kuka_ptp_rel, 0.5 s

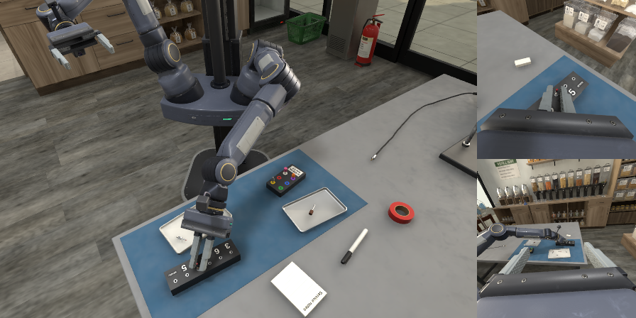R joints 9 -7 -16 107 63 66 77, 443 -245 378, 64 74 -22, 75 -66 -3, 110. L joints 6 75 32 47 95 -25 38, 825 93 47, 77 -15 -62, -19 -98 -1, 15. Torso joints 419. Camera 1159 259 701, -73 -12 -68, -12 99 -4

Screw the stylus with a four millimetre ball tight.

L: PTP_REL {A1 -14.88, A2 10.26, A3 -9.65, A4 -19.99, A5 -5.00, A6 -25.06, A7 30.94}
